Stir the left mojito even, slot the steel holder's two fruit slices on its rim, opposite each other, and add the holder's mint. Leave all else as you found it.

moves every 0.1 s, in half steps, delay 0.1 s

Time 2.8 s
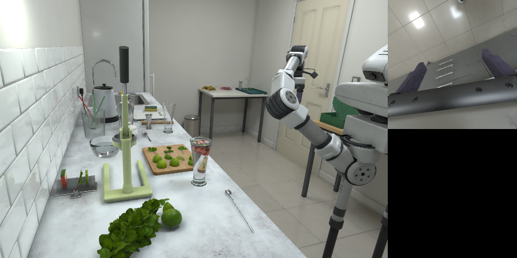C517 R616557545501600500511500401110e580542475

hold
R500496500
R500488500e500488500
R500474500e500474500
R500460500e500460500
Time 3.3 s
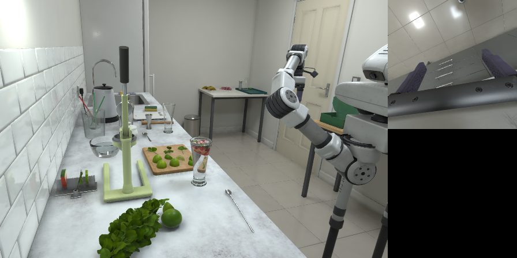C517 R616556545501600500511500401110e581541475

R500450500e502454501
R500448500e503452502
R500452500e502454501
R500456500e500456500
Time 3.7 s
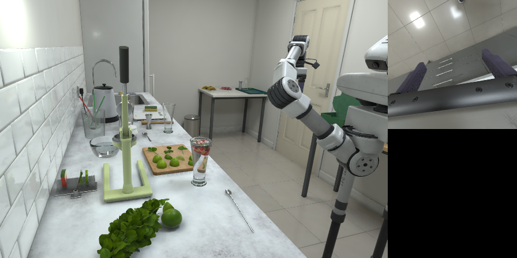C517 R616546545501600500511500401110e581532475

R500456500e500456500
R500456500e500456500
R500456500e500456500
R500456500e500456500
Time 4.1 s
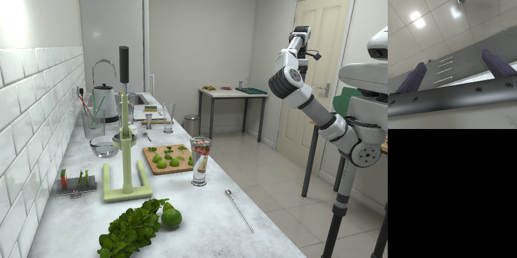C517 R616536545501600500511500401110e581523475

R500458500e500456500
R500458500e500456500
R500458500e500456500
R500456500e500456500
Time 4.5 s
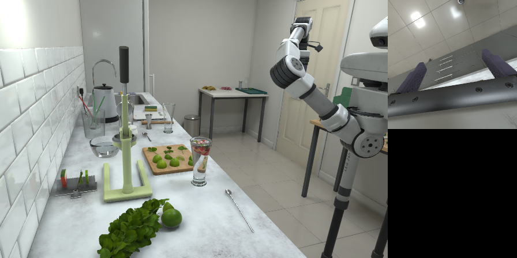C517 R616528545501600500511500401110e581514475

R500456500e500456500
R500458500e498458499
R500468500e497462498
R500480500e495472497
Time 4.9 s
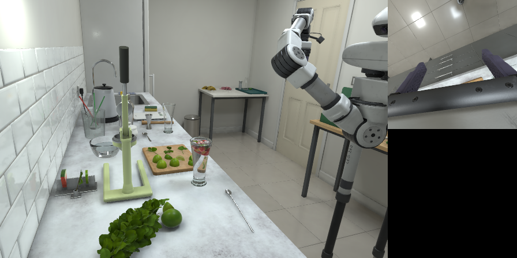C517 R616519545501600500511500401110e581505475

hold
hold
hold
hold
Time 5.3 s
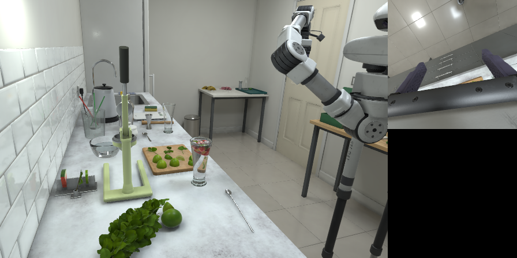C517 R616518545501600500511500401110e580502475

hold
hold
B502497501
B504494501
B507490502
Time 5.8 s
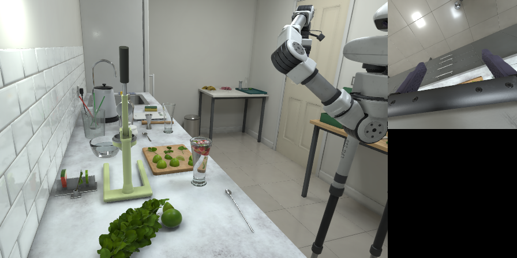C517 R616517545500600500511500401110e580502475

B509486503
B512482504
B515478505
B517475506
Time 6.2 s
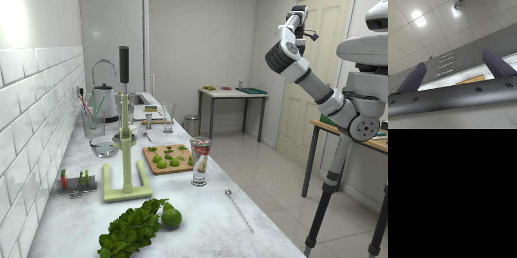C517 R611517550500600500512500401110e576502479

B519472507
B521469507
B523466507
B525464508
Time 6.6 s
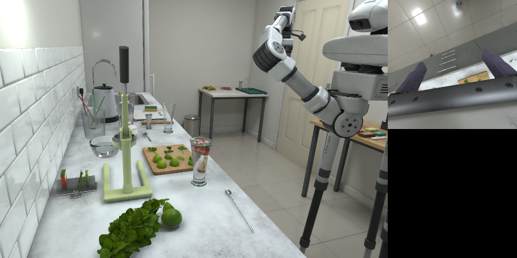C517 R600517559500600500514500401110e567502486

B527462509
B528459510
B529457510
B530456510
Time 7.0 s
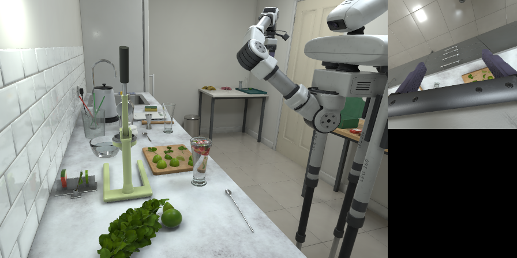C517 R585517570501600500517500401110e554502497

B532455510
B532453511
B533452511
B533452511
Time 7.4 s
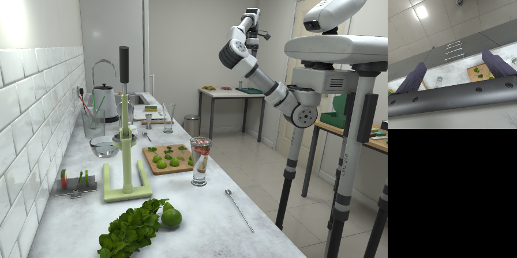C517 R567517583501600500520500402110e539502509

B533453511
B532453511
B532453511
B531454510
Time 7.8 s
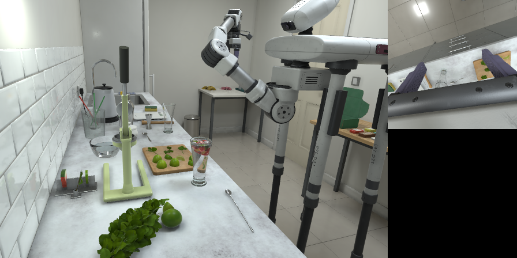C517 R548517596501600500523500403110e522502521

B531456510
B530457510
B529459510
B527460509
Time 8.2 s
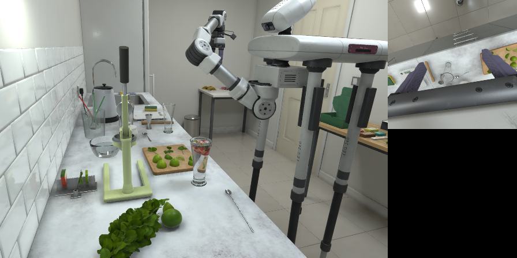C517 R529517608501600500525500403110e506502532

B525463508
B523465508
B521469508
B519472507
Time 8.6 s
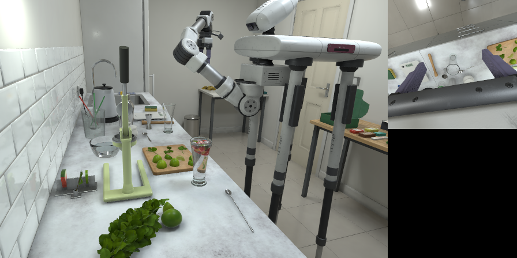C517 R514517617501600500528500404110e492502541

B517475506
B515478505
B513481504
B511485503
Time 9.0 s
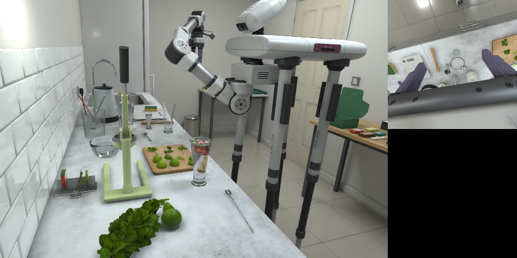C517 R504517623501600500529500404110e483502546

B508489502
B505493502
hold
hold
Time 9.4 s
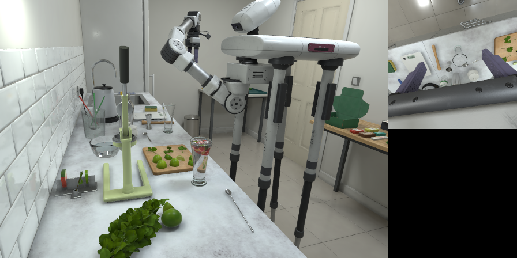C517 R500517625501600500530500405110e478502549

hold
R498498487500488500460
R493496473500474500460
R482498445500458500460
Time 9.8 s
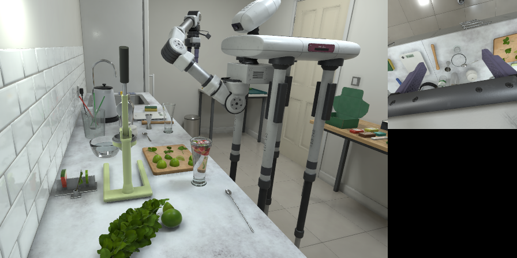C517 R500517624500600500535500406110e478502548

R473500424500446500460
R469506404500440500460
R471510396500438500460
R477514391500438500460
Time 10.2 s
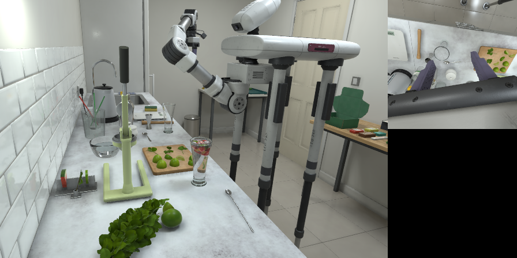C517 R494518607500600501567500426068e481501532

R483516388498438499465
R490518384498438499500
R494520382498438499500
R498522378500438500500e581528388
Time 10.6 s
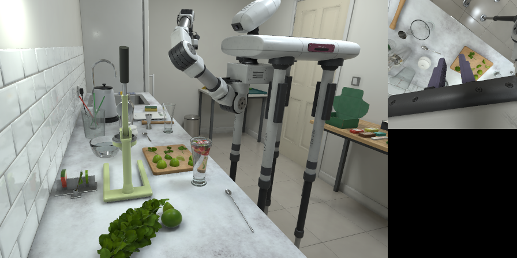C517 R491521584500600501592500461026e490505508

R502524375500438500500e600526392
R507524376498438499500e616524399
R511526376498438499500e628524411
R516528376498438499500e641524424
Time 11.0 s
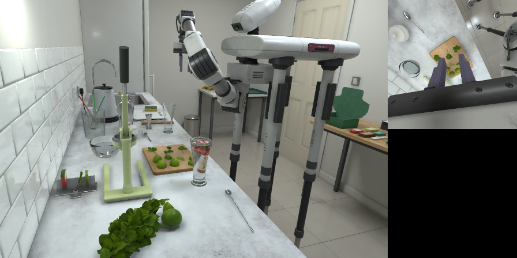C517 R492526559500600501600500505026e509511486

R518528376498438499500e650526436
R521530375498438499500e654528452
R522530373500438500500e656528470
R527532374500438500500e659522488
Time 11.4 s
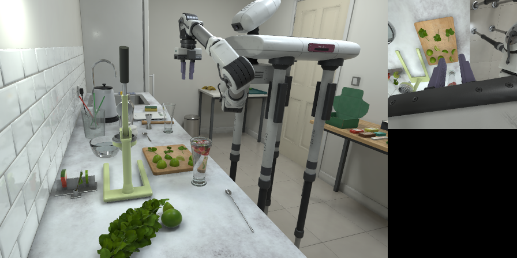C517 R496532534500600501588500547026e539517472

R528532375498438499500e671496518
R530534376498438499500e659492534
R533534375497436501500e635500539
R534534376497436501500e613502542
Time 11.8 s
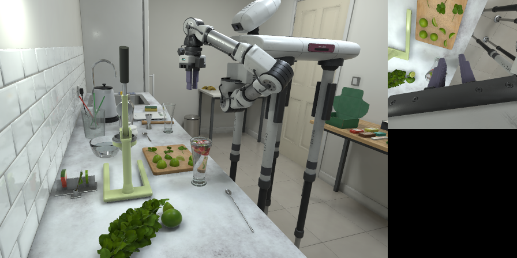C517 R502539509500600501560499580026e572518474

R537536375497438501500e591506538
R538536378498438499500e571514529
R540538379500438500500e555520521
R541540380498438499500
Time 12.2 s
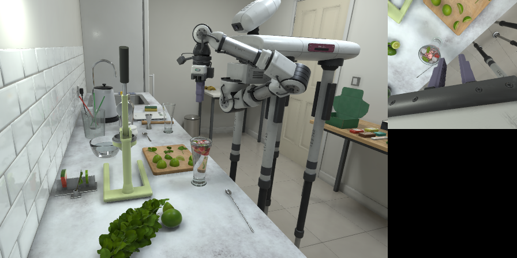C517 R509546485500600501520499598026e591520481

R543540381497438501500
R542540383497436501500
R544542384497436501500
R543544386498438499500
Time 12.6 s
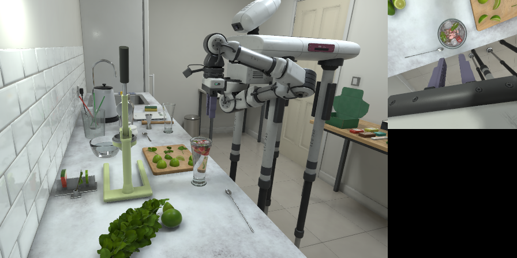C517 R518555461500600501476499597026e599524484

R543544388498438499500
R544544391498438499500
R545546394497436501500
R543548397497438501500
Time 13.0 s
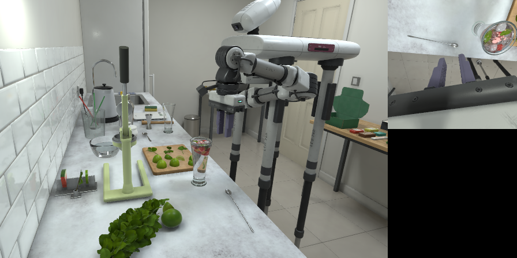C517 R527564439500600501437499578026e601527485

R541548401498438499500
R540550405498438499500
R539552411498438499500
R538556418496438500500
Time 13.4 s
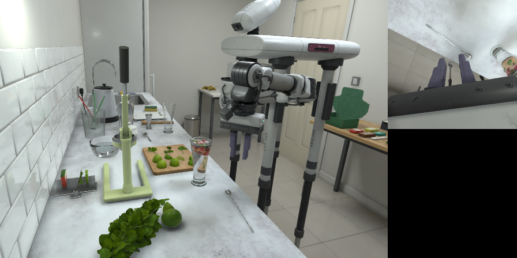C517 R536574419500600501410499543026e600530482

R531558425497438501500
R526562437498438499500
R520562451498440499500
R510552471498452499500
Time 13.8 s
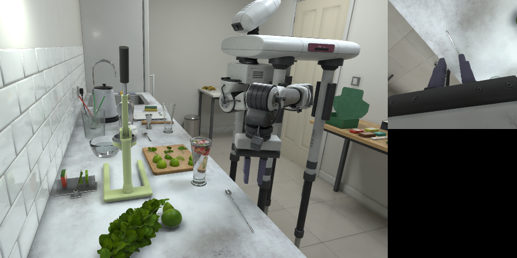C517 R543586405500600501400500501026e596535478

R504540486497466501500
R500522496497482501500
hold
R497500501500500500500
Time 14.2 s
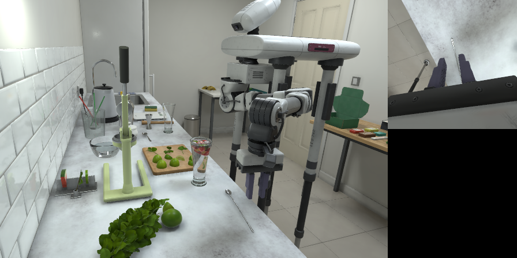C517 R544593403500600500402500479026e596539477

hold
R498502499
R500516496
R501536494500502500500
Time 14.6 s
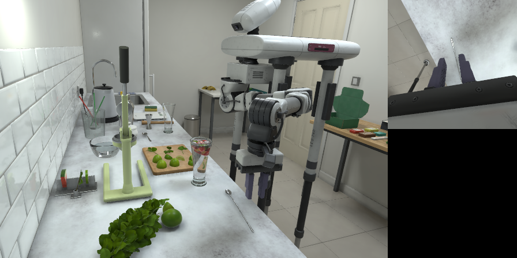C517 R544594403500600500402500480026e596539477

R501558491
R501570491500502500500
R501572491500502500500
R500566496
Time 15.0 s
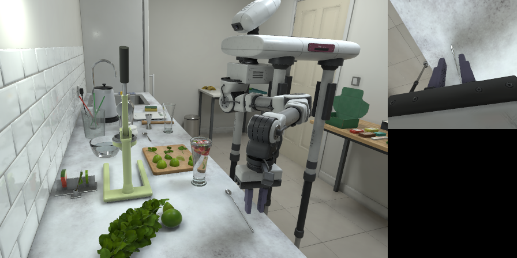C517 R544605401500600500402500481026e595544476

R501554498
R503542499
R502524501
R500508500
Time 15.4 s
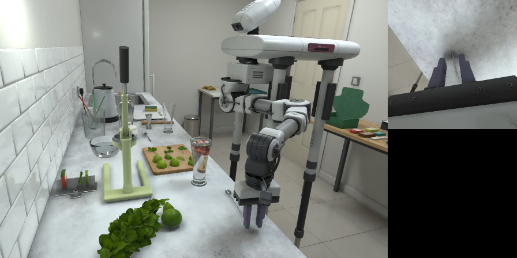C517 R544616401500600500402500481026e595550475

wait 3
R500500500
R500504500
R500510500
R500514500
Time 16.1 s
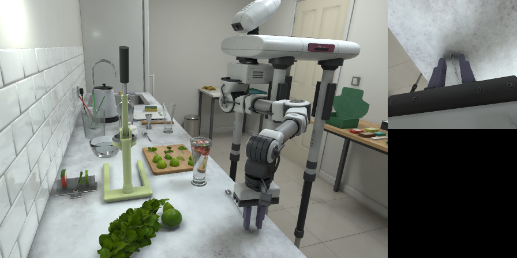C517 R544616401500600500402500481026e595550475

R500514500
R500512500
R500512500
R500500500
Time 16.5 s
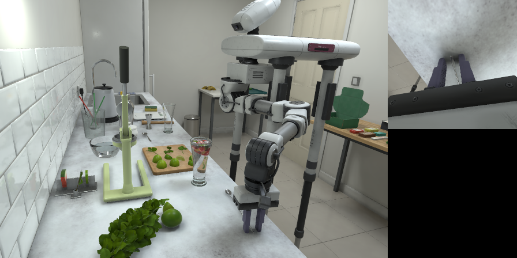C517 R544618401500600500402500481025e595552475

hold
hold
hold
hold
hold
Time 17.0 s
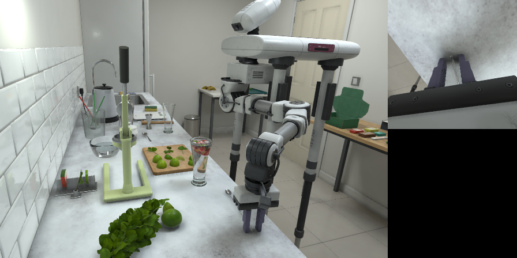C517 R544618401500600500402500481026e595552475

R500500500500500500475
hold
hold
hold
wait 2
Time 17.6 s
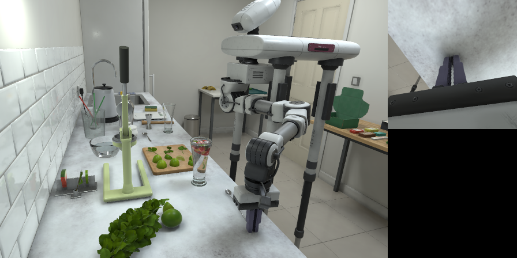C517 R544618401500600500402500481006e595552475

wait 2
R500478500
R500454500499502497500
R504432493498508499500
R508426484498516499500
